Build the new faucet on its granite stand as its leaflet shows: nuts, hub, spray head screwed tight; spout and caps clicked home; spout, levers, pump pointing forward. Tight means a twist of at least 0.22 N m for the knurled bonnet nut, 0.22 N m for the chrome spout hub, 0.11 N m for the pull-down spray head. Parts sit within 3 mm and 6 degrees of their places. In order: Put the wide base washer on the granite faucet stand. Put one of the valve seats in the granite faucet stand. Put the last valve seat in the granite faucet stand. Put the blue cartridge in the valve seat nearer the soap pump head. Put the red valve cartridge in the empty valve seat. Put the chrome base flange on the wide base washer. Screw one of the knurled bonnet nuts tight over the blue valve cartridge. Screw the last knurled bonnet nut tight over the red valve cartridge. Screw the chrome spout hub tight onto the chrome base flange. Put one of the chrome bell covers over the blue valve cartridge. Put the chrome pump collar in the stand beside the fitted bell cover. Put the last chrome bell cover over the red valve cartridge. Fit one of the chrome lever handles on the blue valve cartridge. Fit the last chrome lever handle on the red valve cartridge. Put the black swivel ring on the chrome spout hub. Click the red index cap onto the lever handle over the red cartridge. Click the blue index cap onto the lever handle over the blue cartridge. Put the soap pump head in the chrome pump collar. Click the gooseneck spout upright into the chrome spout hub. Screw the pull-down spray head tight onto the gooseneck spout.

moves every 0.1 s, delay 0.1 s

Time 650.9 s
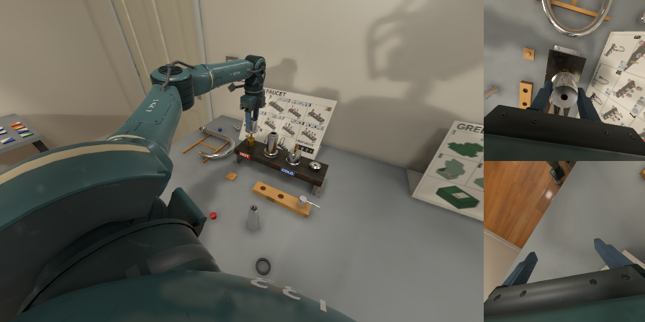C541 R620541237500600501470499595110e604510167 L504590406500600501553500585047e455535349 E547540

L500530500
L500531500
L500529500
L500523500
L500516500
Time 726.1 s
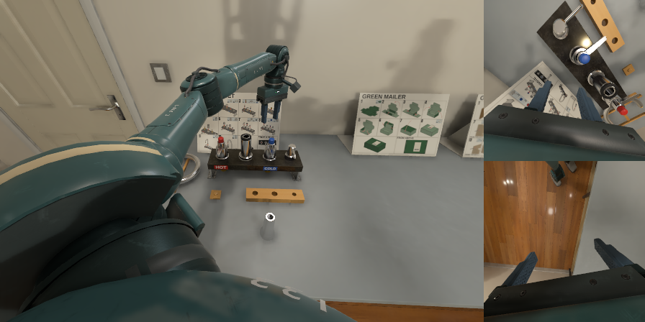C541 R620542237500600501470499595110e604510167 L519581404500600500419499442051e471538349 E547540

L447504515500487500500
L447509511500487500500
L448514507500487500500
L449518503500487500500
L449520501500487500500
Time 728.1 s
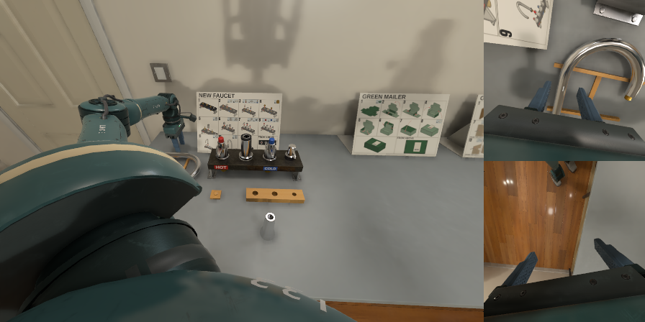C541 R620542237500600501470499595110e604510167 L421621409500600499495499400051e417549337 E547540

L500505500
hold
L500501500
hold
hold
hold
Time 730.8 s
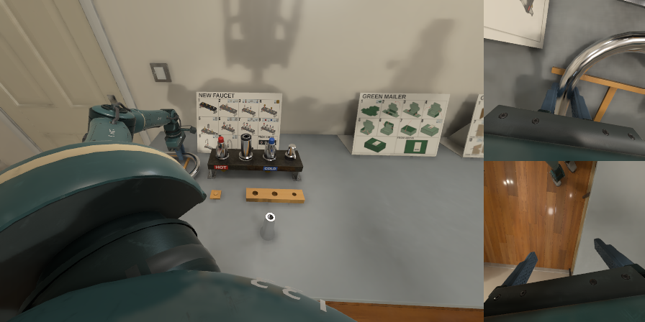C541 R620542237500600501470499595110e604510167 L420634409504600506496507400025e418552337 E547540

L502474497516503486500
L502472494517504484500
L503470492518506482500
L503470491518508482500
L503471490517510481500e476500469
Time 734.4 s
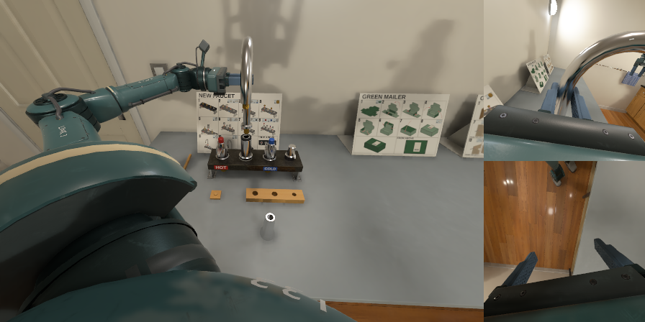C541 R620542237500600501470499595110e604510166 L503539387600500498498500400025e405543327 E547540

hold
hold
L499507500
L499516501500499500500
L499521501
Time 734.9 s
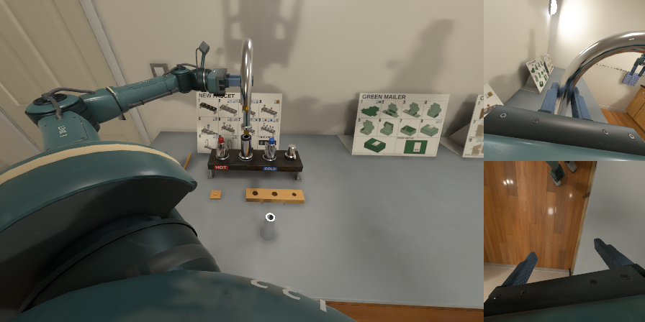C541 R620542237500600501470499595110e604510167 L503541387600501498498500400025e405543327 E547540

L500520500
L500518499
L500515499499500500500
L500512499
L500513500
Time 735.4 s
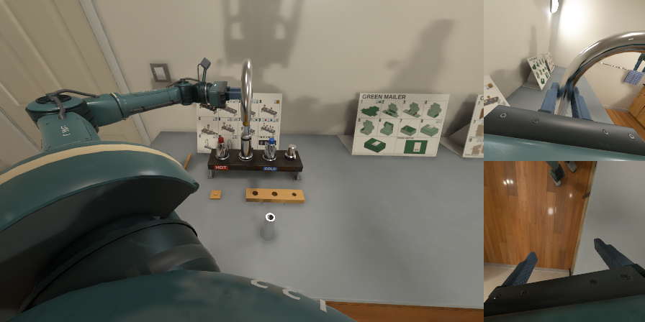C541 R620542237500600501470499595110e604510167 L503550387600500499499500400025e405543327 E547540

L501518500
L501522501
hold
L500520501
hold
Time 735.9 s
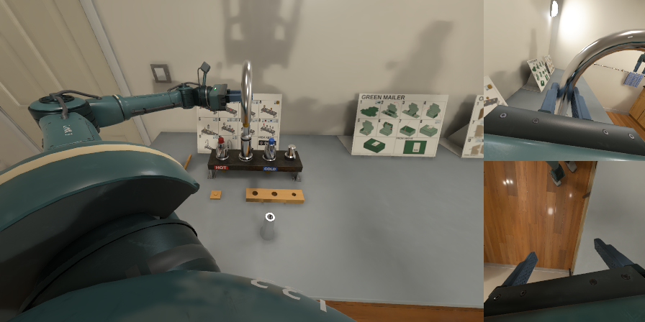C541 R620542237500600501470499595110e604510167 L503551388600497499499500400025e405543328 E547540

hold
L500514500
L500508500
L499502500
L499498500
L499496500
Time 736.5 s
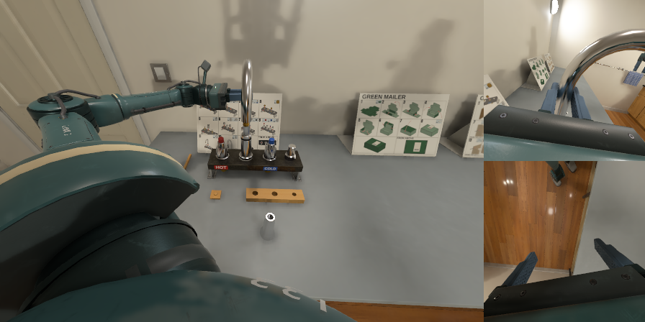C541 R620542237500600501470499595110e604510167 L503551387600499499499500400025e405543327 E547540

hold
hold
L499496500500499500522
hold
hold
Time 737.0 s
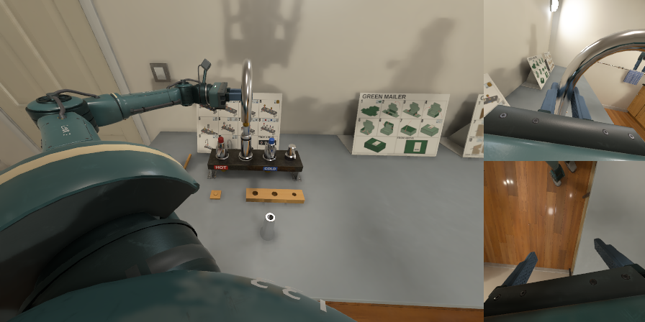C541 R620542237500600501470499595110e604510166 L503550387600500499499500400030e405543327 E547540

hold
hold
hold
hold
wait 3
L487500500
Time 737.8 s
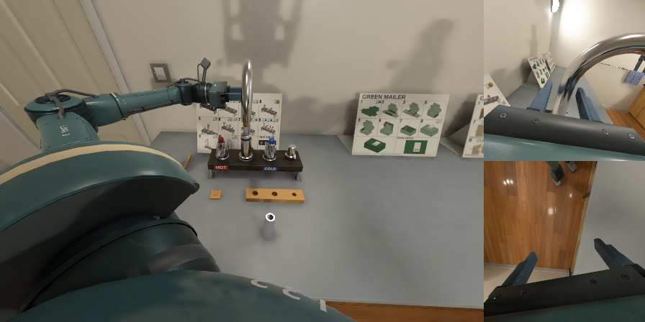C541 R620542237500600501470499595110e604510167 L503550387600500499499500400047e405543327 E547540

L473501500500501500500e490501491
L465505496500504502500
L469511489501508505514
L481522478501512508500
L494531467501515509500
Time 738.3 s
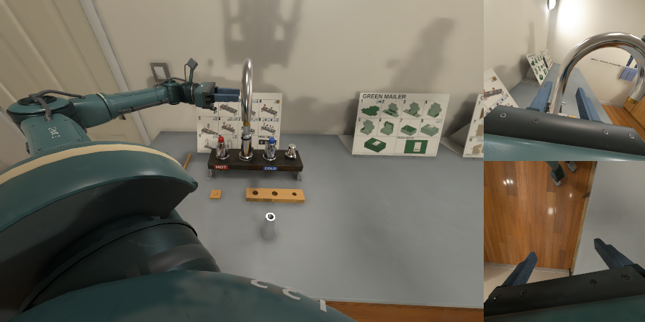C541 R620541237500600501470499595110e604510167 L491552385600504494494500400051e401542323 E547540

L506536462502517510500
L511536462503517510500
L513536463503517510500
L514536463503517510500
L515535464504517510500
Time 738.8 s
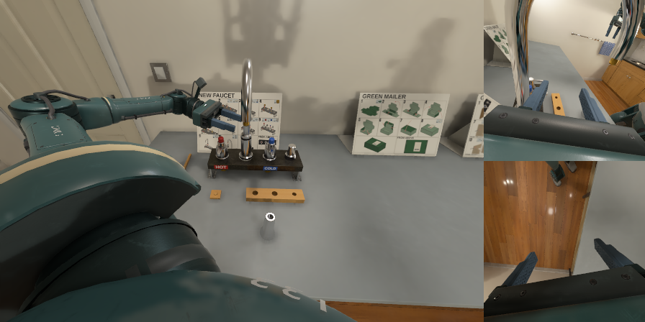C541 R620541237500600501470499595110e604510167 L493569366592521466466500406061e402542324 E547540

L515534465505517509500
L515534464506517509500
L514535464506517509500
L514534466507516508500
L514534466507516508500
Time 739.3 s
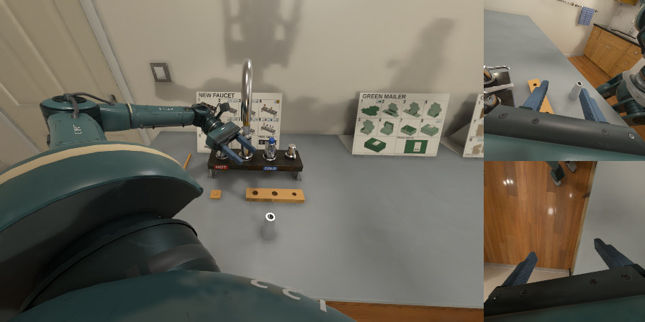C541 R620541237500600501470499595110e604510167 L501588347572539443438500421061e408545330 E547540

L514534466508516507500
L514534466508517507500
L513532468508516506500
L512530470508515505500e523508514
L509522477506511504500
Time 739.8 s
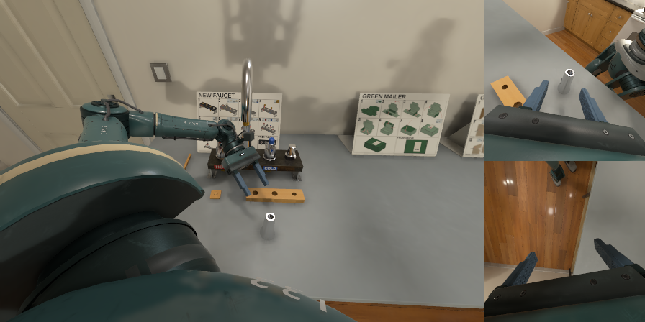C541 R620541237500600501470499595110e604510167 L508605329547556432418500443061e418550337 E547540

L507515485504507503500
L504509491502503501500
L502505494
L501502497500500500500
hold
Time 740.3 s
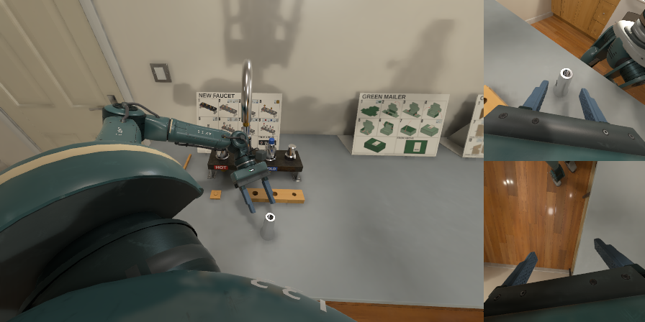C541 R620542237500600501470499595110e604510167 L511613322537562430412500453061e424553340 E547540

hold
hold
hold
L504507492
L509514484
L511518479
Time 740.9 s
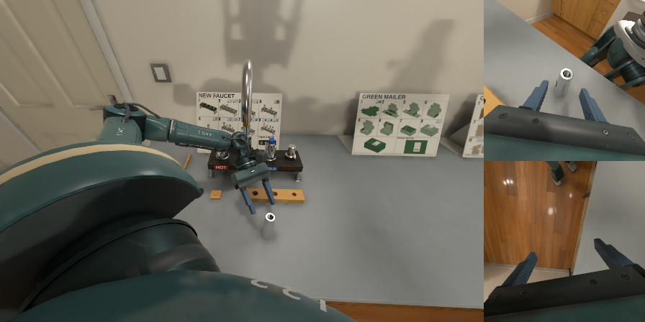C541 R620542237500600501470499595110e604510167 L512615320537562431412500453061e424553341 E547540

L510518480
L508514484
L505509490
L503504496
hold
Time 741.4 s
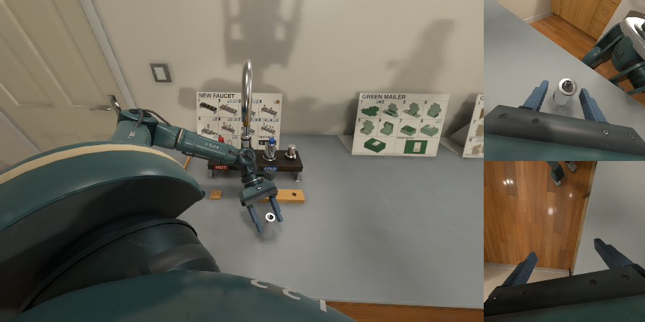C541 R620542237500600501470499595110e604510167 L517622311537562430412500453061e429557342 E547540

L500500500
L500500500500500500492
hold
L500500500500500500492
hold
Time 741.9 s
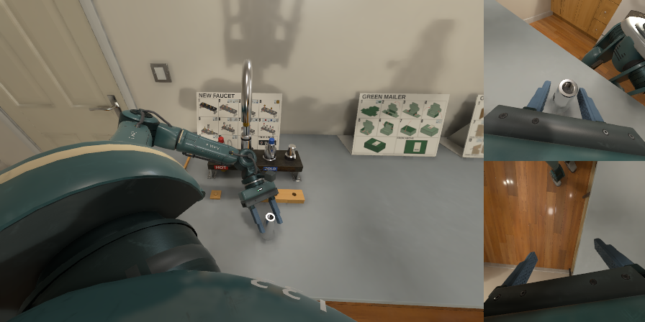C541 R620542237500600501470499595110e604510167 L517623311537562430412500453053e429557342 E547540

L500500500500500500492
hold
L500500500500500500492
hold
L500500500500500500492
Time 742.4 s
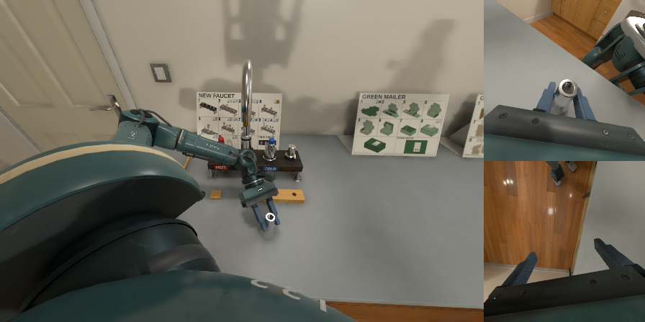C541 R620542237500600501470499595110e604510167 L517623311537562430412500453031e429557342 E547540

hold
hold
hold
L500491500
L500482500
L500477500
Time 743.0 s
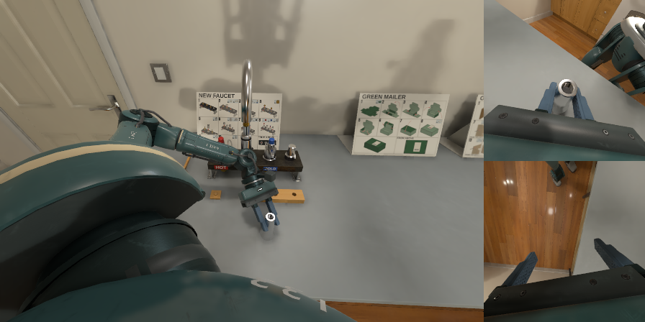C541 R620542237500600501470499595110e604510167 L517622311537562430412500453031e429557342 E547540

L500480500
L500487500500500500500
hold
hold
hold
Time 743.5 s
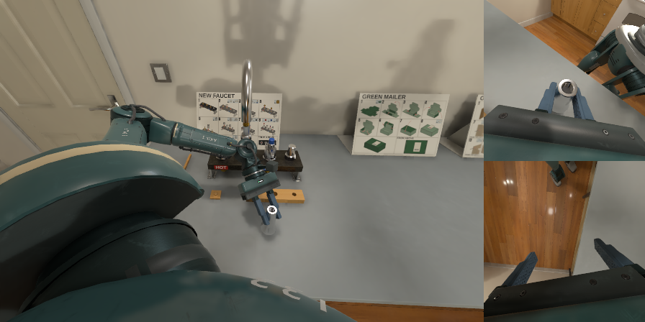C541 R620542237500600501470499595110e604510167 L517614311537562431412500453031e427554342 E547540

B500499501
B501497505
B503493510
B506489516
B508484522
B510481527
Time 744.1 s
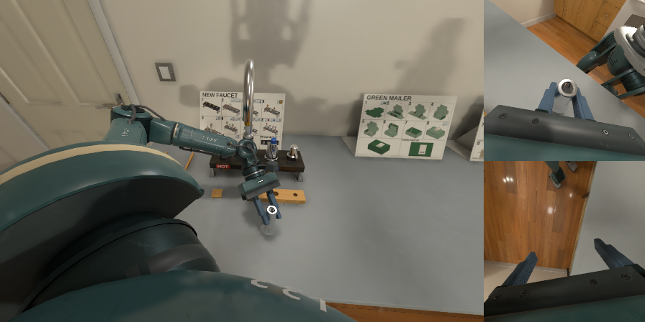C541 R620542237500600501470499595110e603510166 L517614311537562431412500453031e427554342 E547540

B511477532
B513474536
B515471541
B516469544
B517467548
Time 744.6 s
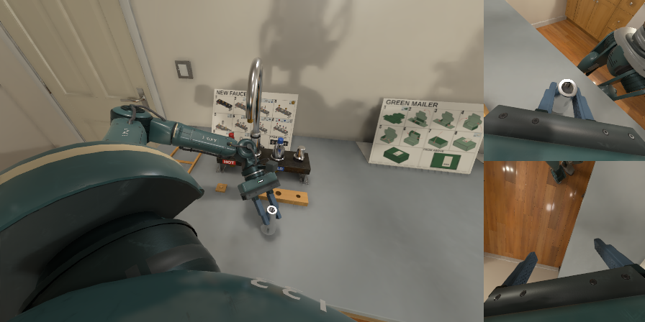C541 R620542237500600501470499595110e602510166 L517614311537562431412500453031e427554343 E547540

B518465551
B519463552
B520462554
B521462555
B521462555
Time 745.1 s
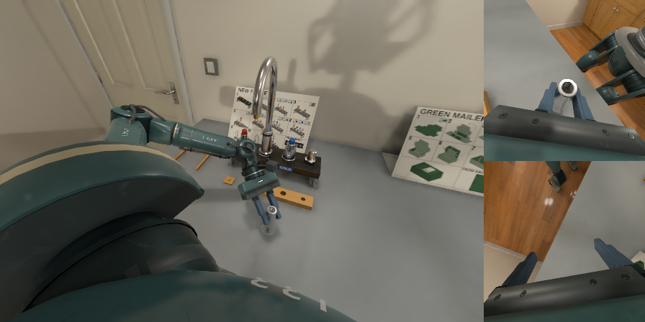C541 R620542237500600501470499595110e601510165 L517614311537562431412500453031e427554344 E547540

B521461555
B520461555
B520462554
B519464552
B518465551
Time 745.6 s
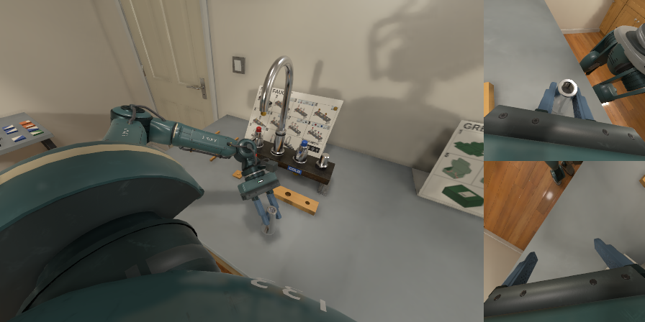C541 R620542237500600501470499595110e601510165 L517614311537562431412500453031e427554344 E547540

B517467547
B516470543
B514473539
B512476534
B511478530
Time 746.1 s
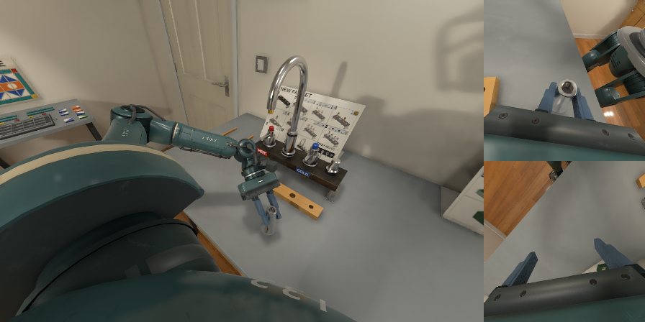C541 R620542237499600501470499595110e602510166 L517614311537562431412500453031e427554343 E547540

B509482525
B507486520
B505490515
B503494509
hold
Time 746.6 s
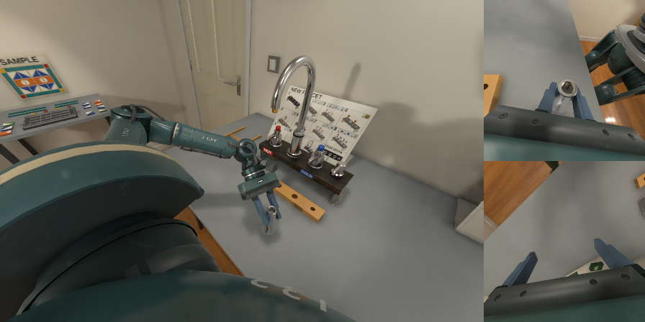C541 R620542237500600501470499595110e604510166 L517614311537562431412500453031e427554342 E547540

hold
hold
hold
hold
L501502516500499500500
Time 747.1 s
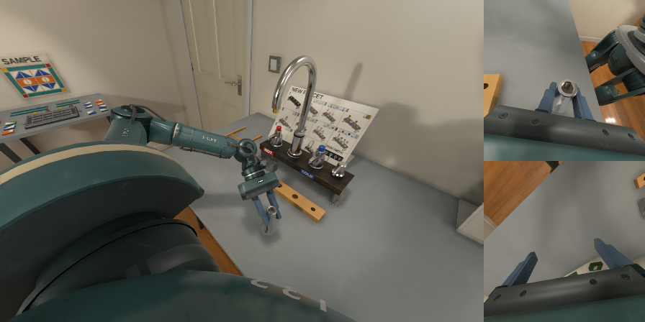C541 R620542237500600501470499595110e604510167 L517614311537562431412500453031e427554342 E547540

L502504534500497500500
L504505548500496500500
L504504554500495500500
L505500557500495500500
L504494556500495500500
